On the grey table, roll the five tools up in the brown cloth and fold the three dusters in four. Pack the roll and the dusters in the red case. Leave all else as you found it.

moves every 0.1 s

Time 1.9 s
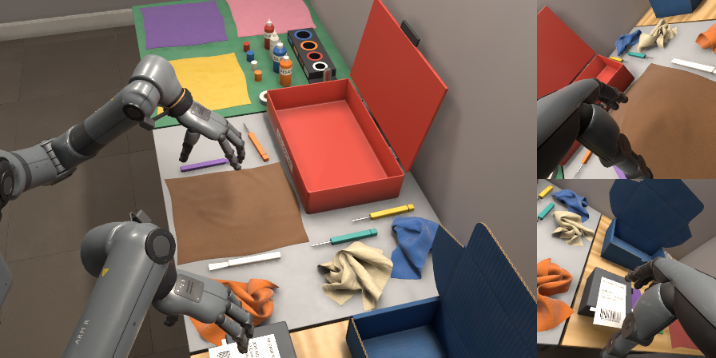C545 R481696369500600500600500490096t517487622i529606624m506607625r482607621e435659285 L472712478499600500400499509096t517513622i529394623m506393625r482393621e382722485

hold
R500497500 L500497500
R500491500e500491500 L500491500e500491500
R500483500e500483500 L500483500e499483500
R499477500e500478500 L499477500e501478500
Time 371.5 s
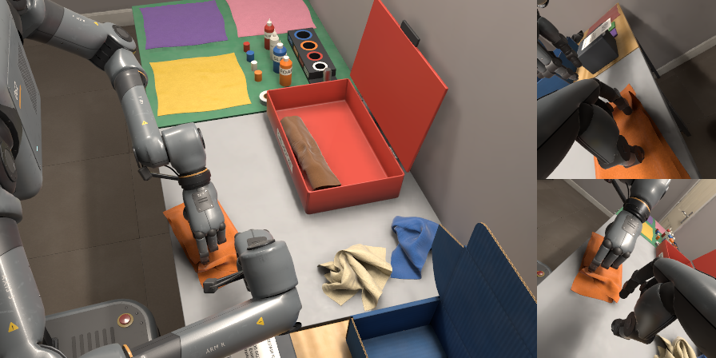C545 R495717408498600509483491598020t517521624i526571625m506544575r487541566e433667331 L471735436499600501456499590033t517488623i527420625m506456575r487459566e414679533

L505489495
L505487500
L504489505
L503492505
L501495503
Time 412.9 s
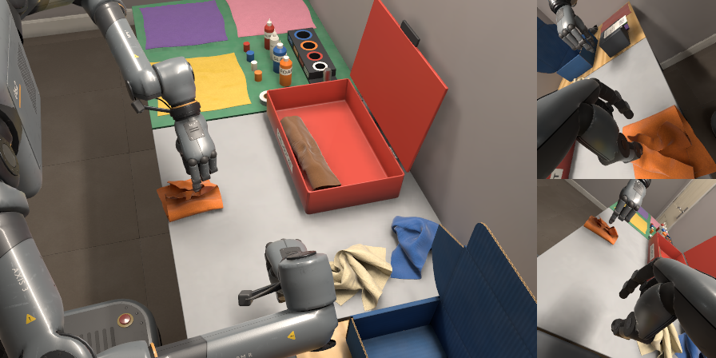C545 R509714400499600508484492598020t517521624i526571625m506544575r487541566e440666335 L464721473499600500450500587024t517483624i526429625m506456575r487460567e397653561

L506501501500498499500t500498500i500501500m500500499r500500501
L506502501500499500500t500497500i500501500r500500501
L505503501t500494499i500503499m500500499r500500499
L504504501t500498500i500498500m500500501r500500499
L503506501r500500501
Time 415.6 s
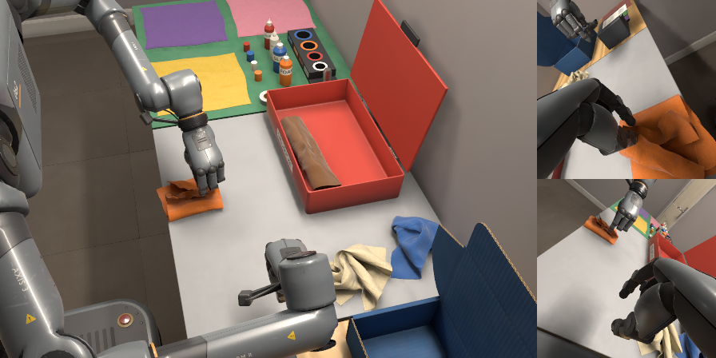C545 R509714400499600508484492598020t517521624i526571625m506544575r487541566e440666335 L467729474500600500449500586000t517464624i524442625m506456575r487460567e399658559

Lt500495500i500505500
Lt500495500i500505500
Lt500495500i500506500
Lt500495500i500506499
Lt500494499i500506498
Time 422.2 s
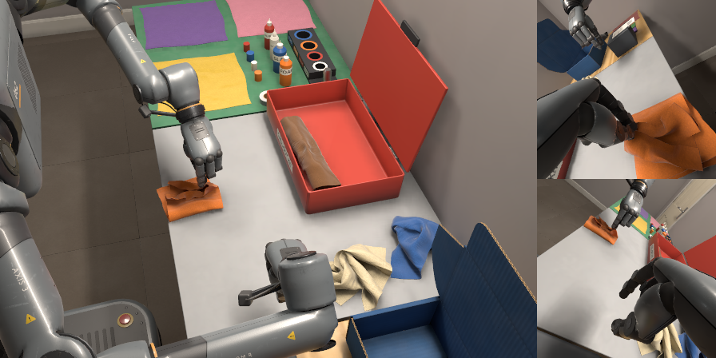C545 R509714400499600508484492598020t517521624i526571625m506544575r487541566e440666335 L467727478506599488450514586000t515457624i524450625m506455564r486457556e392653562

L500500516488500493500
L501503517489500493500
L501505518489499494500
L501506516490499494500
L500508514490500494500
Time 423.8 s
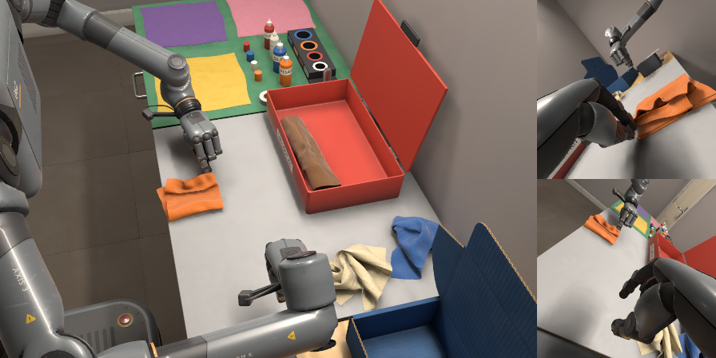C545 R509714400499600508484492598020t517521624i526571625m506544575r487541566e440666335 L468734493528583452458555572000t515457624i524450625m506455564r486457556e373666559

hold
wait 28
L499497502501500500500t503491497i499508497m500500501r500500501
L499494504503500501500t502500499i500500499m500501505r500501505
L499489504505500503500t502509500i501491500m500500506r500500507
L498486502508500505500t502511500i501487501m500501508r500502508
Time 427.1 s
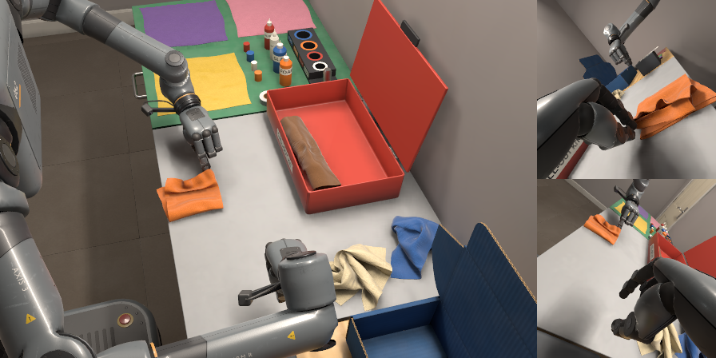C545 R509714400499600508484492598020t517521624i526571625m506544575r487541566e440666335 L467731494526586456456551574000t516460623i524447625m506456568r487458561e374662561

L497483495511499507500i501491500m500500507r500502506
L497482489512498507500
L496485487511498506500t500502500r500500501
L495489486509499506500
L495492483508499506500
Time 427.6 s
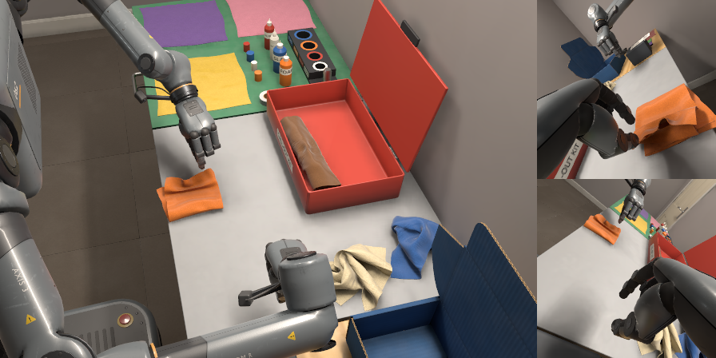C545 R509714400499600508484492598020t517521624i526571625m506544575r487541566e440666334 L465724490515595475450530581005t517469624i525438625m506456575r487460567e384641567

L494496478509499506500
L495500473509499506500
L496503470509498505500
L496506469509498505500
L497510472510498506500
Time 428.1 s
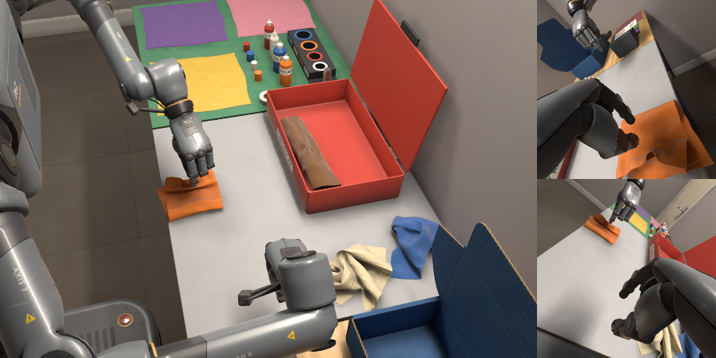C545 R509713400499600508484492598020t517521624i526571625m506544575r487541566e440666335 L462724477506599490446512583005t517469624i525438625m506456575r487460566e390653563

L498513477510498506500
L498518486
L498521495
L498516499500500500500
L499509500
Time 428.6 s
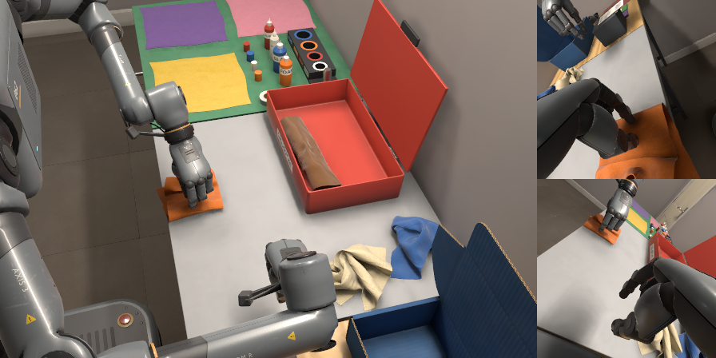C545 R509714400499600508484492598020t517521624i526571625m506544575r487541566e440666334 L461733469499600501444499583005t517469624i525438625m506456575r487460566e396663557

L500504500
L500502500
hold
hold
hold
hold
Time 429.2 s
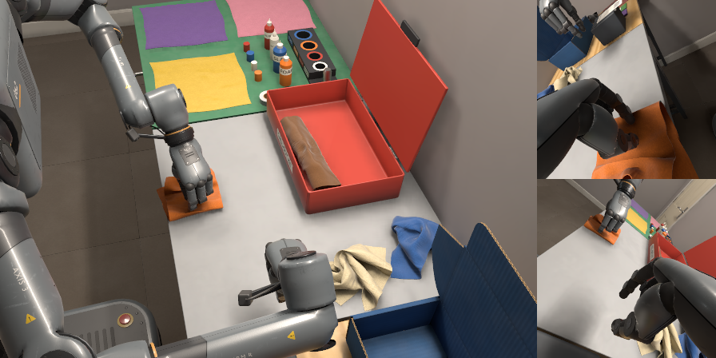C545 R509714400499600508484492598020t517521624i526571625m506544575r487541566e440666335 L461735469499600501444499583005t517469624i525438625m506456575r487460566e396664557

L500501500
L500502500
hold
L500501500
L500502500
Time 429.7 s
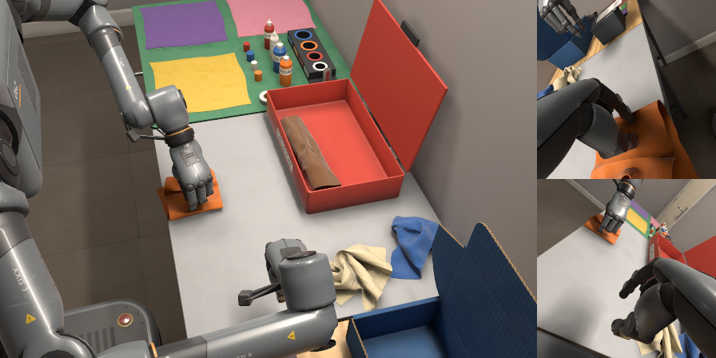C545 R509714400499600508484492598020t517521624i526571625m506544575r487541566e440666335 L461735469499600501444499583005t517469624i525438625m506456575r487460566e396664557

hold
hold
L500502501
Li500499501
L499501500
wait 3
L500501501500499500500
L499501502500498500500t500501500
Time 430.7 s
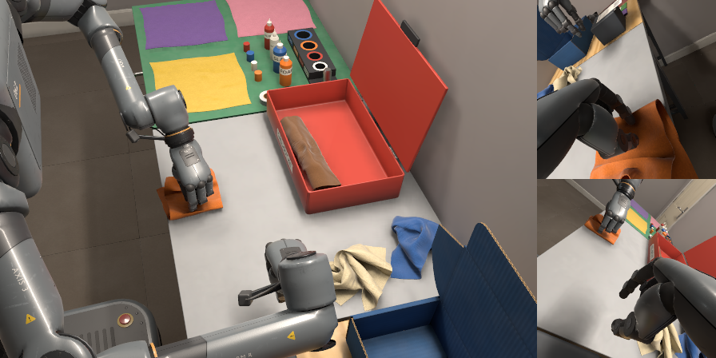C545 R509714400499600508484492598020t517521624i526571625m506544575r487541566e440666335 L461735469499600500443499582005t517469624i525439625m506456575r487460566e395664557

L498501503500496500500i500498500
L497501505501494500500
L496501507501492500500
L496501508500490500500
L496501508500489500500
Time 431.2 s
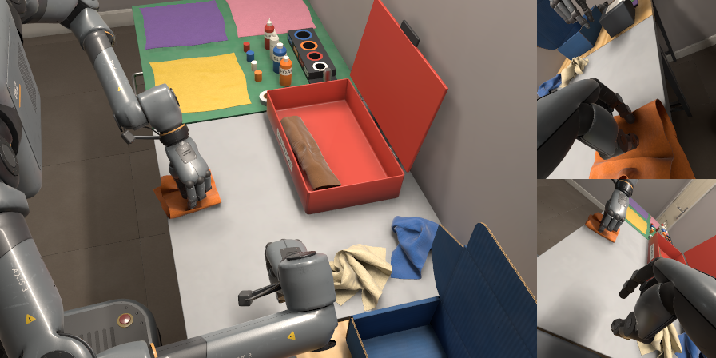C545 R509714400499600508484492598020t517521624i526571625m506544575r487541566e440666335 L459735471499600500433499575006t517469624i525437625m506456575r487460566e389666557

L496501509500489500500i500501500
L496502509500489500500
L495501508501489500500
L495501508501489500500i500501500
L496502509500489500500
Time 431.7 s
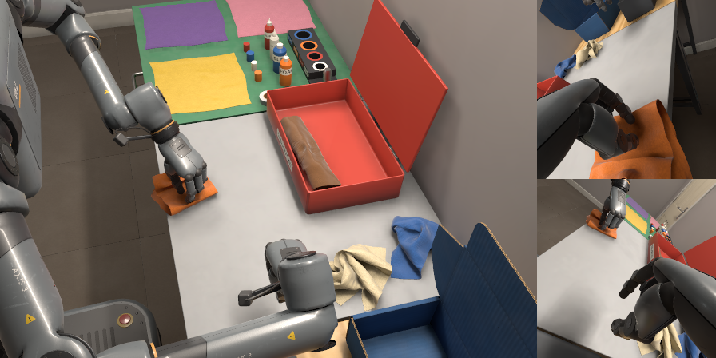C545 R509714400499600508484492598020t517521624i526571625m506544575r487541566e440666335 L457735476499600500419499559006t517469623i525438625m506456575r487460566e380670556

L496502508500490500500
L496501507501491500500
L497501506501493500500
L498502504500495500500
hold
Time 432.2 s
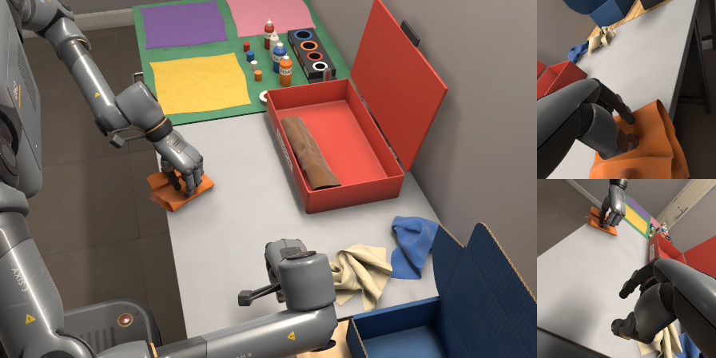C545 R509714400499600508484492598020t517521624i526571625m506544575r487541566e440666335 L455736479499600500412499547006t517469623i525438625m506456575r487460566e374672555

hold
Lt500500501
L500502502501499501500
L500501503501498501500
L501502505500495500500
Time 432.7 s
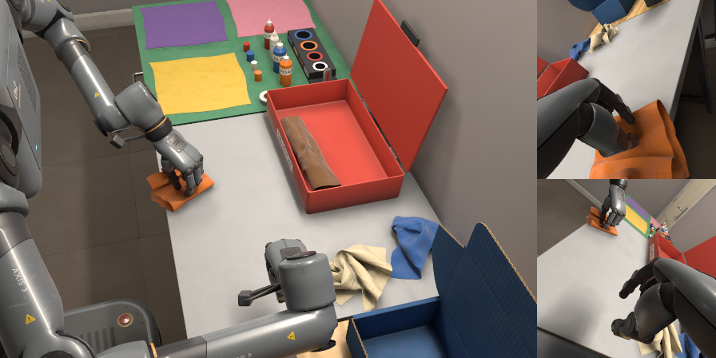C545 R509714400499600508484492598020t517521624i526571625m506544575r487541566e440666335 L455735479499600500410499544005t517469624i525439625m506456575r487460566e374672555

L503502507500492500500t500500499
L503501509500490500500
L503501511500488500500t499501499
L503501511501487500500
L503502510501487500500
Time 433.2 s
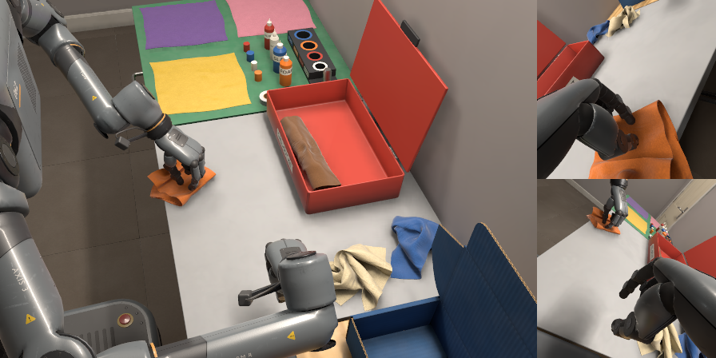C545 R509714400499600508484492598020t517521624i526571625m506544575r487541566e440666335 L457736484499600500403499525005t516469623i525439625m506456575r487460566e370675553

L502502510500487500500
L501501510500487500500i500499500
L500501510501487500500t500500501
L500501510501487500500
L499502510500487500500i500499500
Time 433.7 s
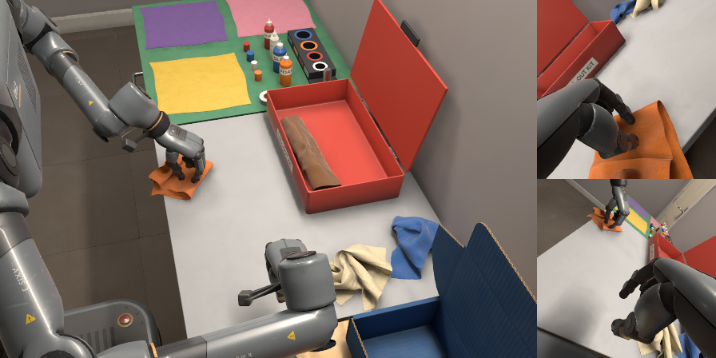C545 R509714400499600508484492598020t517521624i526571625m506544575r487541566e440666335 L457736489499600500400499501005t516469624i525439625m506456575r487460566e366679550

L498502509500487500500t501499500
L497502509501487500500i500499500
L497501509501487500500i500499500
L496501509500487501500t500501500
L496502509500487500500
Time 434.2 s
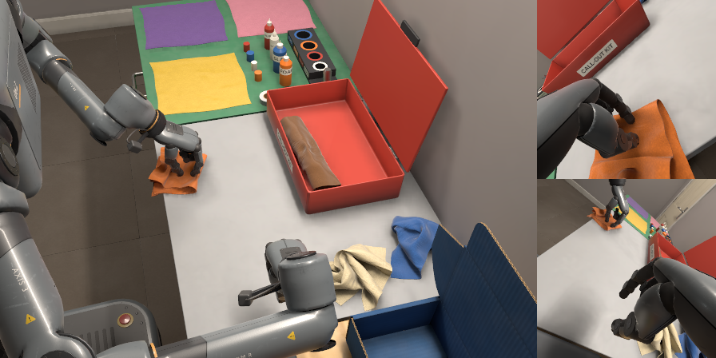C545 R509714400499600508484492598020t517521624i526571625m506544575r487541566e440666335 L455736494499600499403499477005t517468624i525438624m506456575r487460566e362682546

L496502508500486500500
L495501508501486500500t499501500
L494501507501488500500i500499501
L495502507500490500500
L496502505500492500500i500500501
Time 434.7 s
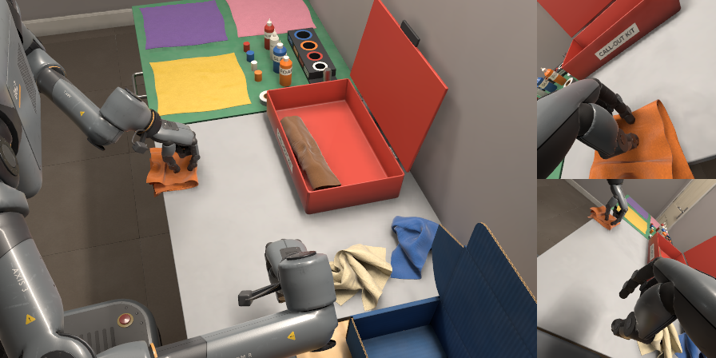C545 R509714400499600508484492598020t517521624i526571625m506544575r487541566e440666335 L453736497500600499410499456005t517469624i525438625m506456575r487460566e358686541

L497502504500494501500
L498502503
hold
L499502501501499500500t500501500
Li500499500
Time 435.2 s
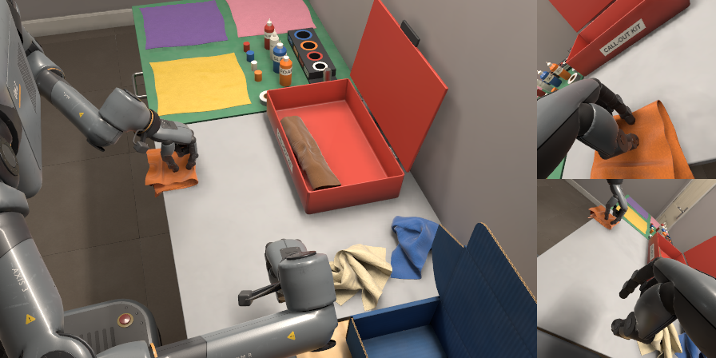C545 R509714400499600508484492598020t517521624i526571625m506544575r487541566e440666335 L452735498500600499412499452006t517469624i525439625m506456575r487460566e357686540

hold
L500502501500500501500
Li500499500
hold
Li500499500
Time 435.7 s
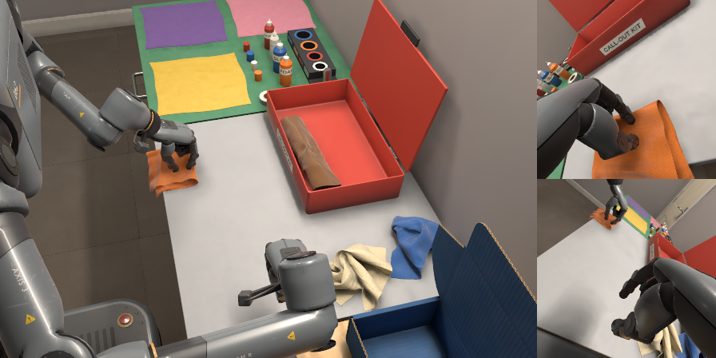C545 R509714400499600508484492598020t517521624i526571625m506544575r487541566e440666335 L452736498499600499412499452006t517470624i525439625m506456575r487460566e357687540

hold
Lt500499500i500499500
hold
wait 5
L499501500t500501500i500498500
L499498500t500508500i501492500
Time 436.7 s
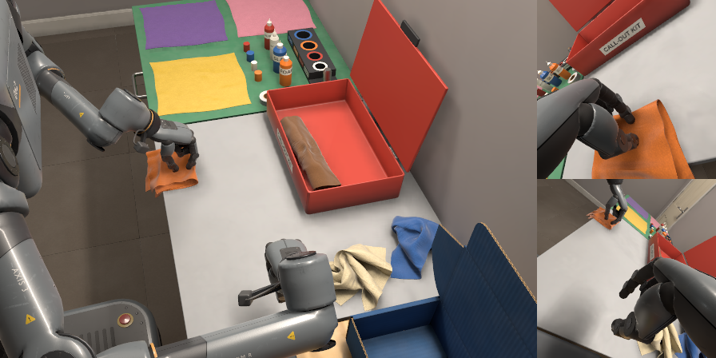C545 R509714400499600508484492598020t517521624i526571625m506544575r487541566e440666335 L452735498499600499412499452006t517469623i525437625m506456575r487460566e357687540

L500495501t500515500i501485500
L500488501t500518500i502481500
L499483500501501498500t500516500i501484500
L494483499503504494500i501492500
L489487498504506491500
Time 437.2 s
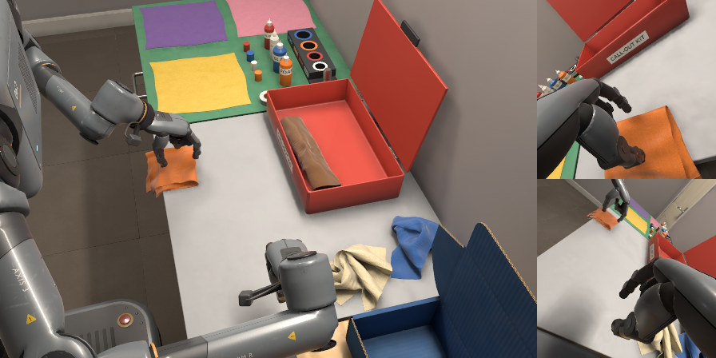C545 R509714400498600508484492598020t517521624i526571625m506544575r487541566e440666335 L450728498505600503410505456039t517491624i527416625m506456575r487460566e356685541

L483490498504506489500t500501500
L479492497504507489500e474478511
L479494496505507489500e476477511
L480497497505506489500
L481501497503506488500
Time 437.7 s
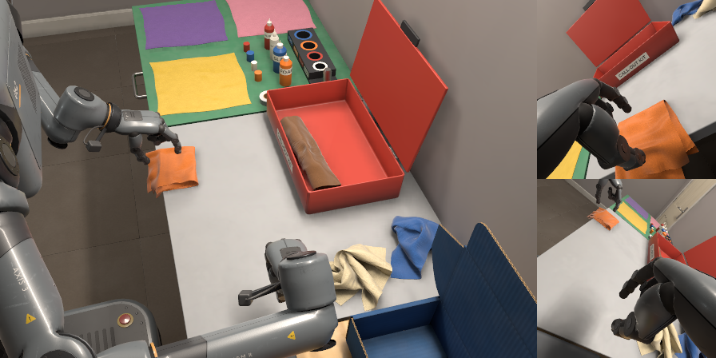C545 R509714400499600508484492598020t517521624i526571625m506544575r487541566e440666335 L440725496527596509409528469039t517491624i527416625m506456575r487460566e342674546

L481503497503505488500
L481505497503505488500
L481506497503505487500
L482507497503505488500
L484508497503505488500
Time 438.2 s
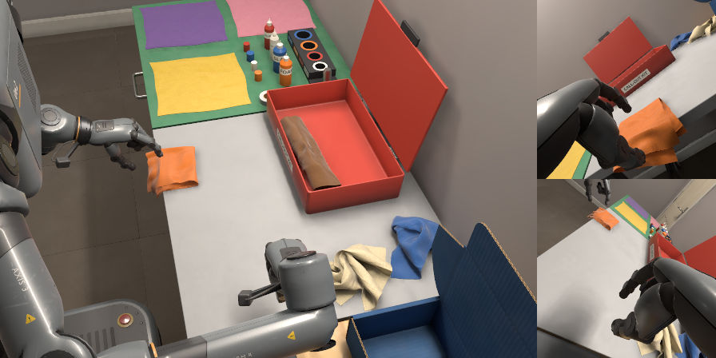C545 R509714400499600508484492598020t517521624i526571625m506544575r487541566e440666335 L431727494549586511416550480039t517491624i527416625m506456575r487460566e334665547

L487508498503505488500
L491509499502505487500
L495511500502505487500
L499513500502504487500
L502515500502504487500
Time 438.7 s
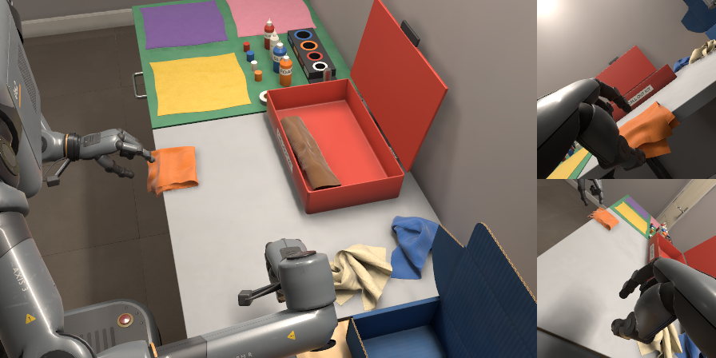C545 R509714400499600508484492598020t517521624i526571625m506544575r487541566e440666335 L428733494570571510430571490039t517491624i527416625m506456575r487460566e335666547

L504518500502504488500
L509519501501502492500
L515517502500501495500
L519511503
L519505504
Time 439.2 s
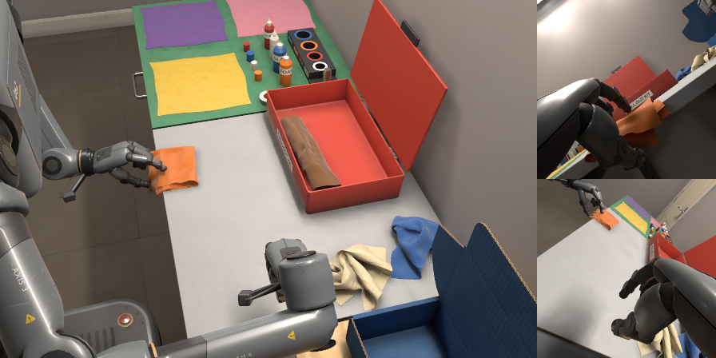C545 R509714400499600508484492598020t517521624i526571625m506544575r487541566e440666334 L436740495578562509439579493039t517491624i527416625m506456575r487460566e341675544

L514502503
L508500502
L504500501
hold
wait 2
L500501500
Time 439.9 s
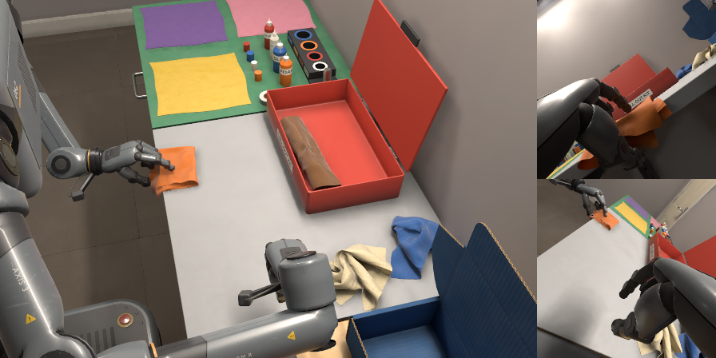C545 R509714400499600508484492598020t517521624i526571625m506544575r487541566e440666335 L439741495578562509439579493039t517491624i527416625m506456575r487460566e343676544

L501502500
L501500500
L501496501
L500492501
L499489500
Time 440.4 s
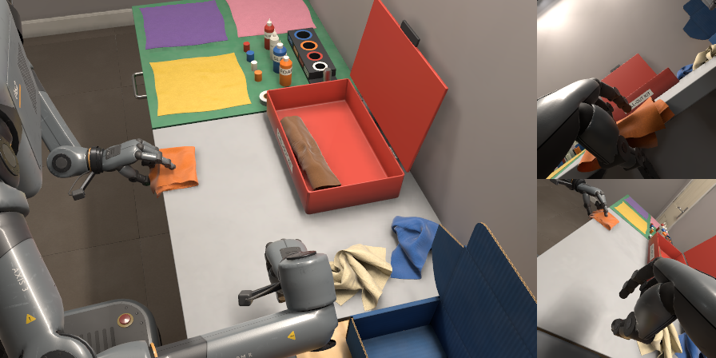C545 R509714400499600508484492598020t517521624i526571625m506544575r487541566e440666335 L439740496578562509438578493039t517491624i527416625m506456575r487460566e343676545

L498487499
L498487499
L499489500
L501490501
L502493501
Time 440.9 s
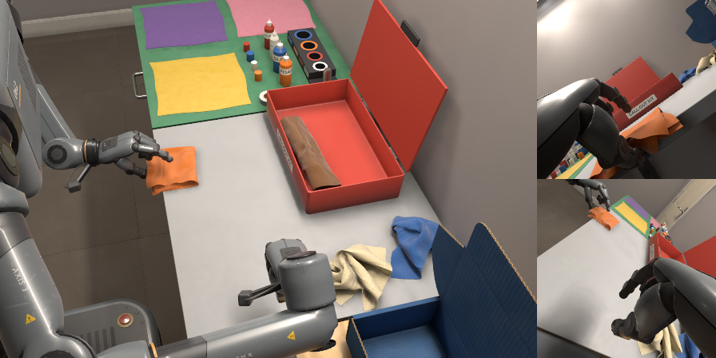C545 R509714400499600508484492598020t517521624i526571625m506544575r487541566e440666335 L439733496578562509438578493039t517491624i527416625m506456575r487460566e342672547

L502496500
hold
L500499500
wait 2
L499501500t500499500i500503500
L498501500t500496500i499505500
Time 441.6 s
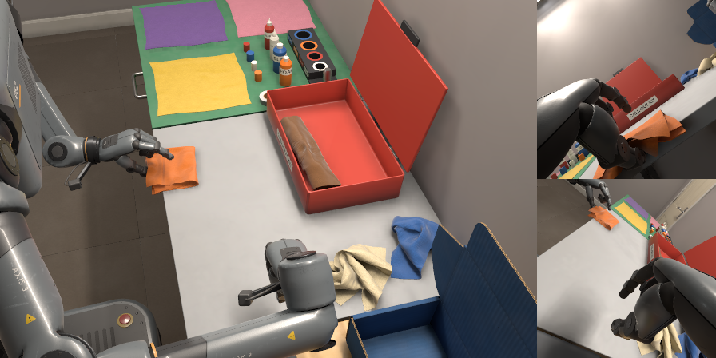C545 R509714400499600508484492598020t517521624i526571625m506544575r487541566e440666335 L439732496578562509438579493039t517491624i527416625m506456575r487460566e342672547

L498502499i499505500
L498502500i499505500
L498502500t500498500i499505500
L498503500t500498500i500505500
L498503500t500497500i500505500
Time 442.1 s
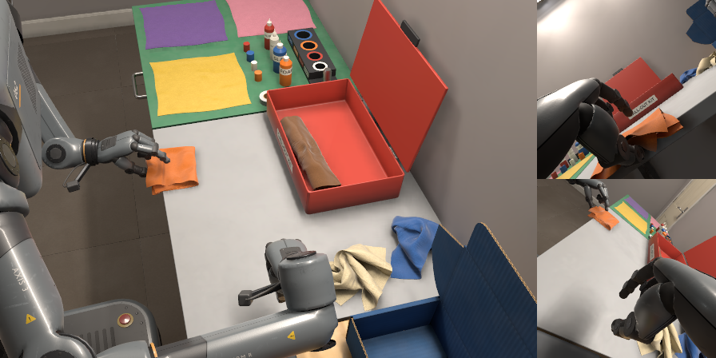C545 R509714400499600508484492598020t517521624i526571625m506544575r487541566e440666335 L438733495578562509438579493030t517487624i526425625m506456575r487460566e341672547

L498502500t500496500i500505500
L498502500t500496500i500505500
L499502500t500496500i500505500
L499502499t500495500i500505500
L498502499t500495500i500505500
